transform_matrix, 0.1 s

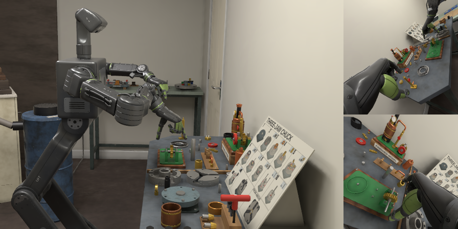R 413 -141 124, 3 -1 -100, 100 -3 3, 72, tips 15 -12 123, 15 106 124, 6 43 75, -10 40 66, -21 39 60. L 365 334 206, 27 -31 -91, -61 68 -41, 35, tips 15 -13 125, 15 -81 126, 6 -43 74, -10 -40 66, -21 -39 60. Base. Camera 359 -1664 546, 3 98 -21, 100 -3 3
right matrix: 0.029 0.999 0.028 0.413 1.000 -0.029 -0.008 -0.141 -0.007 0.028 -1.000 0.124; gripper: 0.072; thumb: 0.015 -0.012 0.123; index: 0.015 0.106 0.124; middle: 0.006 0.043 0.075; ring: -0.010 0.040 0.066; little: -0.021 0.039 0.060
left matrix: -0.743 -0.612 0.272 0.365 -0.670 0.676 -0.308 0.334 0.004 -0.411 -0.912 0.206; gripper: 0.035; thumb: 0.015 -0.013 0.125; index: 0.015 -0.081 0.126; middle: 0.006 -0.043 0.074; ring: -0.010 -0.040 0.066; little: -0.021 -0.039 0.060
base: 0.000 0.000 0.000

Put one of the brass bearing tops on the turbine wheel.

right matrix: 0.064 0.998 0.027 0.417 0.998 -0.064 -0.009 -0.137 -0.008 0.027 -1.000 0.145; gripper: 0.048; thumb: 0.015 0.006 0.125; index: 0.015 0.094 0.126
left matrix: -0.743 -0.612 0.273 0.365 -0.670 0.676 -0.307 0.333 0.003 -0.410 -0.912 0.206; gripper: 0.034
